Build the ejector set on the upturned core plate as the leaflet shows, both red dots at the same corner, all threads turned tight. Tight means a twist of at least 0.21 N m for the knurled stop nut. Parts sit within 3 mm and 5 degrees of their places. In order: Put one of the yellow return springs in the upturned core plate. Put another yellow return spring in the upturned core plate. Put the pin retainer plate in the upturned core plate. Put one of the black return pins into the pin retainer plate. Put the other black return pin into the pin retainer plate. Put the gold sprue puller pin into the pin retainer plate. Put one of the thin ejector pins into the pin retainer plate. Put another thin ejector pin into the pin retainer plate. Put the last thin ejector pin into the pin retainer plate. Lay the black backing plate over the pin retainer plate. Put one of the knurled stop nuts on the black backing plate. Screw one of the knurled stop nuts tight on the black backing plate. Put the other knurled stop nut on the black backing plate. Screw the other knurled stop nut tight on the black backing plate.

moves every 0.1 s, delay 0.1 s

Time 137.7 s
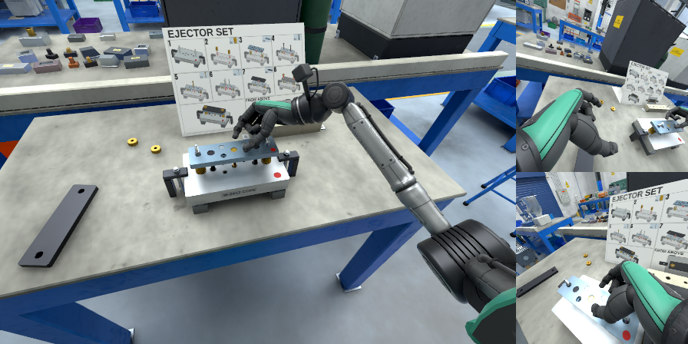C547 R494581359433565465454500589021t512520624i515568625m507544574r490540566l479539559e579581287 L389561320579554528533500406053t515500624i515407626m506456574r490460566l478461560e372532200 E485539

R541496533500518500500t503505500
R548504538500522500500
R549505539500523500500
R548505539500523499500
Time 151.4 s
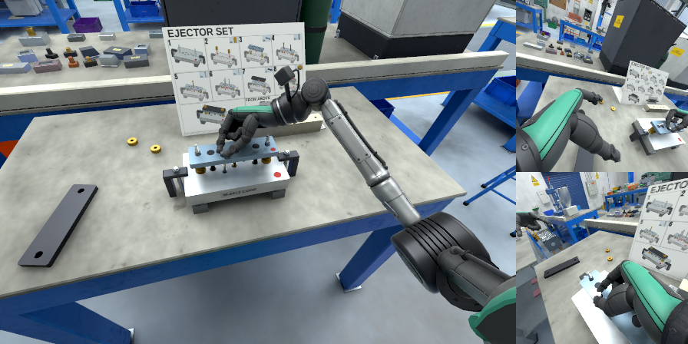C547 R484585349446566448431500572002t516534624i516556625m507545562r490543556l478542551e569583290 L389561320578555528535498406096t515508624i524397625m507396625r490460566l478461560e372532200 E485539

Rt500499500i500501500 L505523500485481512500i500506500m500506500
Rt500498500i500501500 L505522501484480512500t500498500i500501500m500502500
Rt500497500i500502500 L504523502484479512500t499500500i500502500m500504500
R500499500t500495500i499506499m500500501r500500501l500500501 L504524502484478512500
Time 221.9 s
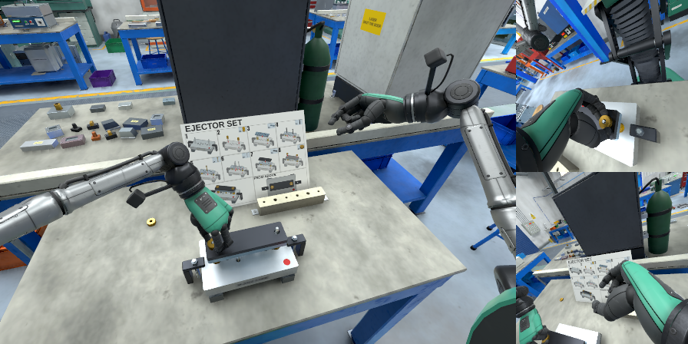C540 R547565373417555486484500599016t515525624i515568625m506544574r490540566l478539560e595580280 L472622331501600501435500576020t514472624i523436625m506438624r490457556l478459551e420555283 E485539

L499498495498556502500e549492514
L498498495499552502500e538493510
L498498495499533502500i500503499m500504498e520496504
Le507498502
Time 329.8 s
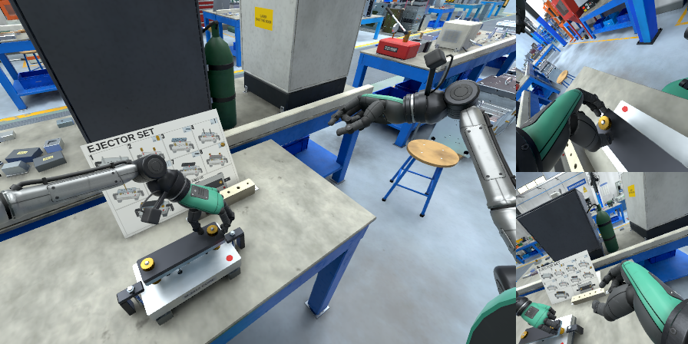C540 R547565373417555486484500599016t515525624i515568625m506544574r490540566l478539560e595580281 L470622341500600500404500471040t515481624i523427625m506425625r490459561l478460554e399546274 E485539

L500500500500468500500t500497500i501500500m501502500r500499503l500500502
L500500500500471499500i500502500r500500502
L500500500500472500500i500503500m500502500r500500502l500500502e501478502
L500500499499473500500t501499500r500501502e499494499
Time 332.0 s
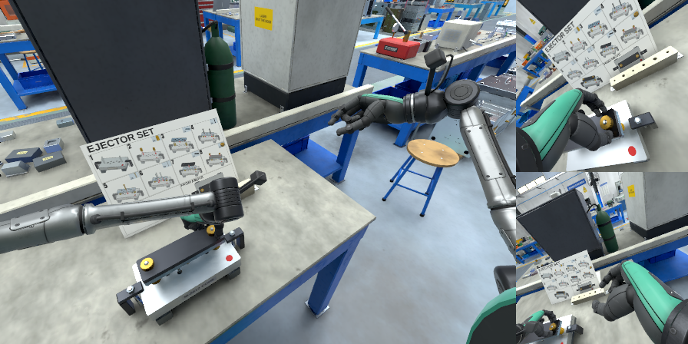C540 R547565373417555486484500599016t515525624i515568625m506544574r490540566l478539560e594580281 L469622341501600500571499430032t515477624i524430625m506430625r490460566l479460559e414552282 E485539

Lt500496500i500504500m500504500
L499499500500501500500t500501500m500504500
Li500504500m500504500
Li500504500m500504500
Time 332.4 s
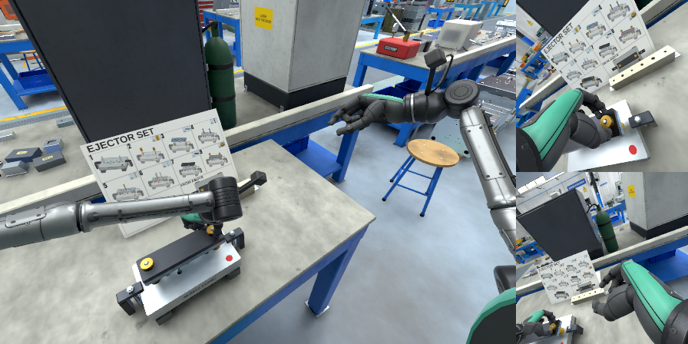C540 R547565373417555486484500599016t515525624i515568625m506544574r490540566l478539560e594580281 L469622341501600500570499428025t515476624i524435625m506435625r490460566l479460559e414551282 E485539

L500500500500501500500i500504500m500504500
L500500500500509500500i500499500m500504500
L501500500500521500500m500504500
L501500500500534500500t500494499i499503499m500501499
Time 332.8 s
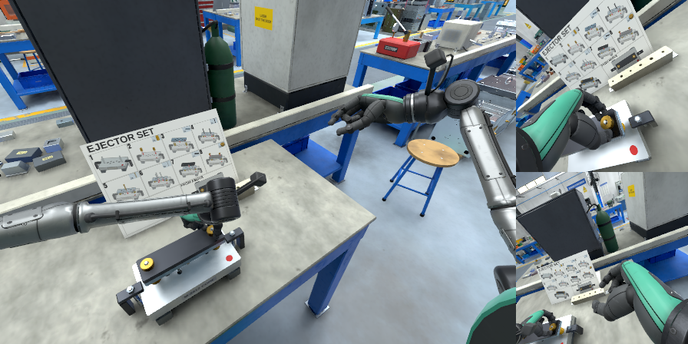C540 R547565373417555486484500599016t515525624i515568625m506544574r490540566l478539560e594580281 L469622341501600500562499422023t515477624i524436625m506440625r490460566l479460559e411550281 E485539

L501500499500545499500t501486497i499507498m500504497r500500497l500500498e468485484
L501499499500550499500t501480495i499510497m500508496
L502499499500549499500t501480494i499512497m500510496r500500497l501500497e474485484
L502499499500545499500t501479493i498513496m500511495r500500497
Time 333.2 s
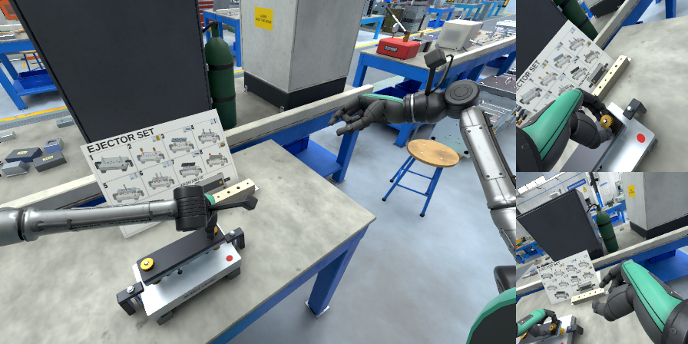C540 R547565373417555486484500599016t515525624i515568625m506544574r490540566l478539560e595581281 L469622341500600499501499400019t515473624i524436625m506440625r490460563l479460557e399544274 E485539

L502500498500540499500t502478493i497514496l501499498e489485493
L503500497500535499500m499512494r500500497l500500498
L503500497500531499500l500500498
L502500496499528499500r500499497l500500498
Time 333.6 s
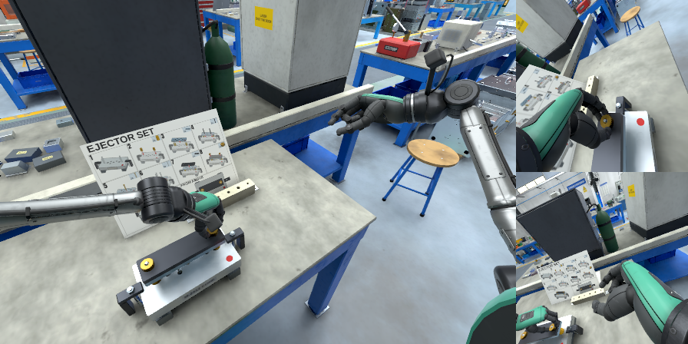C540 R547565373417555486484500599016t515525624i515568625m506544574r490540566l478539560e595580280 L470622341500600500446500416019t515472624i524436626m506440625r490460560l479460554e396538272 E485539

L502500496499527499500
L503499496500527499500i498515495r500499498l500499498
L503499496500528499500
L503499496499530499500m500511495r500499498
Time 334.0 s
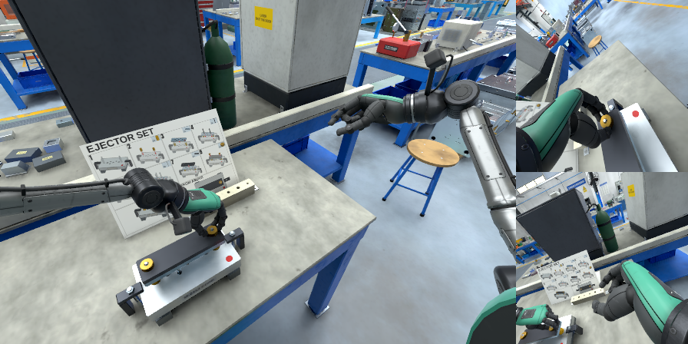C540 R547565373417555486484500599016t515525624i515568625m506544574r490540566l478539560e594580280 L470622342500600501418501443018t516472624i523436626m505440625r490459557l479459552e396541272 E485539

L503499495499534499500
L503499494499539499500e518519510
L502498494499543500500
L502498493499548500500t498479493i499516494m501508496r499499500l500499499
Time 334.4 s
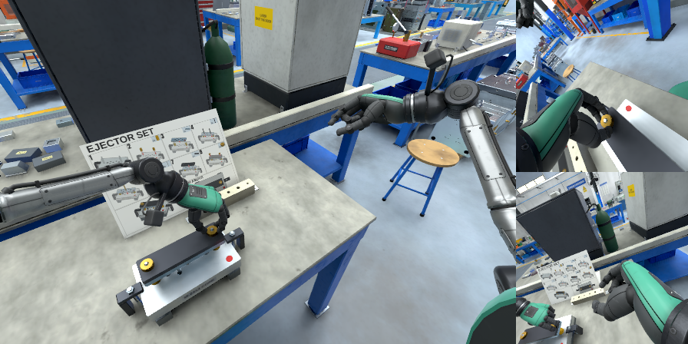C540 R547565373417555486484500599016t515525624i515568625m506544574r490540566l478539560e594580280 L470622342501600501400501491018t518471624i523435626m505442624r490458556l478459551e404549276 E485539

L501498492499551500500
L500498492499541500500
L500498491498521500500
L498497491498507500500t502476492i497517495m500508496
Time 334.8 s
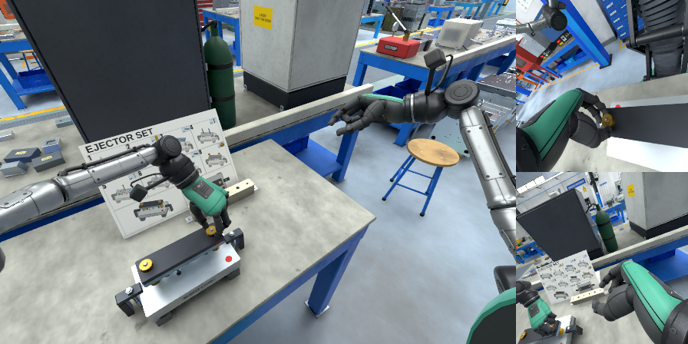C540 R546566373417554486484500599016t515525624i515568625m506544574r490540566l478539560e594580280 L470622341501600501413500550015t515471624i524436625m505445623r490457556l478458551e418552282 E485539

hold
hold
L498498492498500501500t501488497i499509498m500504498e498496500
L498498492498499501500t501500500i501500500m501500500
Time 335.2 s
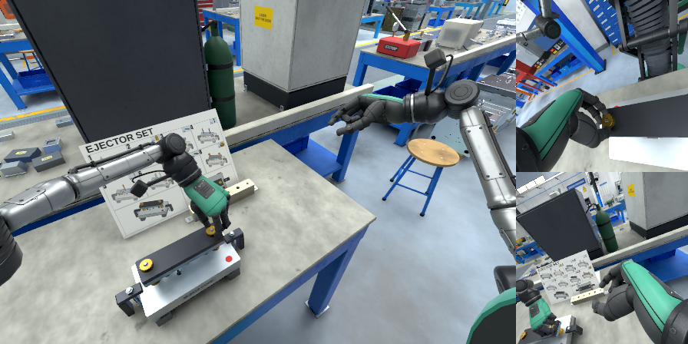C540 R547565373417555486484500599016t515525624i515568625m506544574r490540566l478539560e594580280 L471622341502600501414501552015t515471624i524436626m505446624r490457556l478458551e419552283 E485539

L498498492498498501500t500501500i500499500m500499500
L498498492498498500500t500501499i500498499m501498499
L498499492498495500500t500501499i500498499m500497499
L498499492498488500500t501502500i500497500m501496500
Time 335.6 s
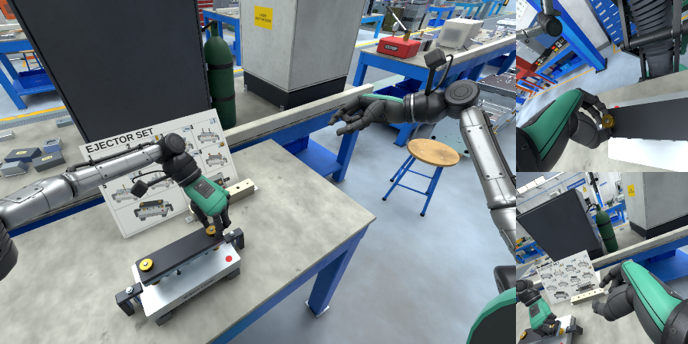C540 R547565373417555486484500599016t515525624i515568625m506544574r490540566l478539560e594580280 L471622341502600501413501548020t514474624i524434626m505444624r490457556l478458551e417551283 E485539

L498499495499474501500t502507500i500492500m501486500r500501502l500502503
L499500497499462501500t502507500i500495500m501484500r500502506e462494481
L499500499499458500500t501505500m501486500r500501505l501502506
L500499500499458499500t500499501m501496501l501500504
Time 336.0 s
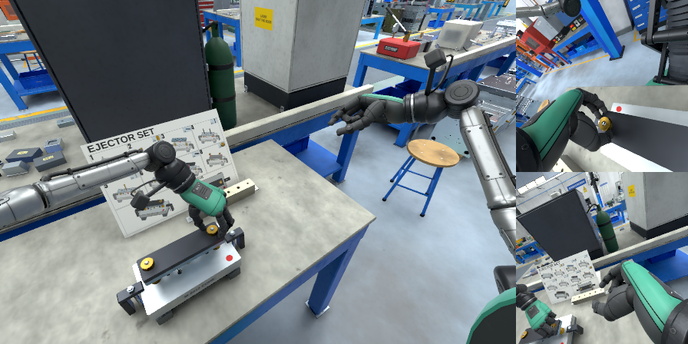C540 R547565373417555486484500599016t515525624i515568625m506544574r490540566l478539560e594580281 L470622341500600500400500508039t515481624i524427625m506427624r490459560l478460554e404550277 E485539

L501500500499461499500m500501501r500500502l501500502e477484487
L501500499499467500500r500500502l500500502
L500499499500480500500m500502500r500500502
Lr500500502l500500502
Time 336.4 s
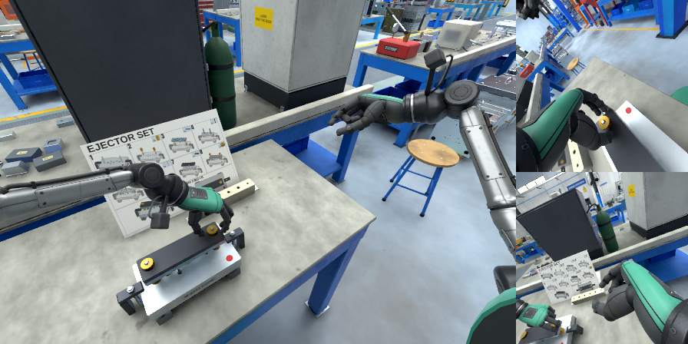C540 R547565373417555486484500599016t515525624i515568625m506544574r490540566l478539560e594580281 L470622341500600500409500458038t515480625i524427625m506426625r490459563l478460558e397543273 E485539

Lr500500502
hold
L500500500t500496500i500503500m500503500r500501501l501501501
L501500502500502500500t500494500i500506500m500505500
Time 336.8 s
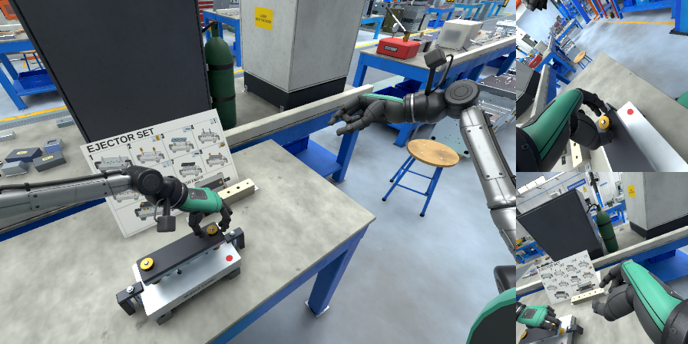C540 R547565373417555486484500599016t515525624i515568625m506544574r490540566l478539560e594580281 L470622341501600500410501455037t515479625i524427625m506427625r490459565l478460559e397543273 E485539

L501500504500503500500t500494500m500505500
L500500504t500494500i500506500m500505500
Lt499499499i500506500m500505500
Li500506500m500505500
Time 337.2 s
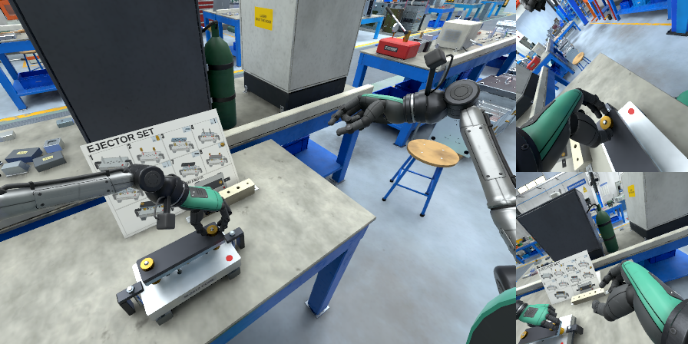C540 R547565373417555486484500599016t515525624i515568625m506544574r490540566l478539560e594580281 L470622342501600500409501458026t516475625i524435626m506434625r490460566l479461560e398544274 E485539

Li499506500m500505500
Li499501500m500505500
Lt500499500m500505500
Li500502499m500501500
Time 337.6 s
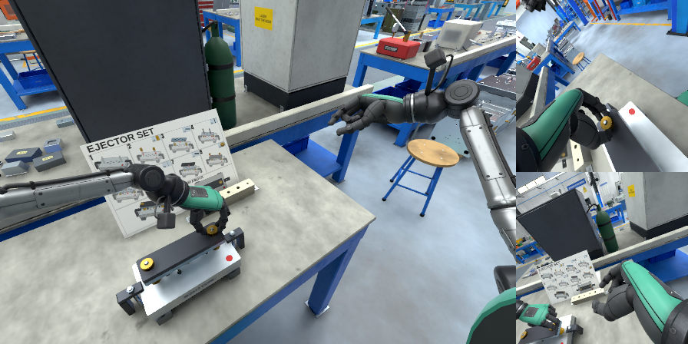C540 R547565373417555486484500599016t515525624i515568625m506544574r490540566l478539560e594580281 L470622342501600500409501458023t515477624i524438626m506440626r490460566l479461560e398544274 E485539

Lt501488498i499509498m500504498r500500499l500499499
Lt502479494i498513496m500508495r500500497l501500497
L500500500500501500500t502478494m499509495l501500497
Lt502478494i498514496m499510496r500500497l501500497
L500499499i498514495r500500497l501500497
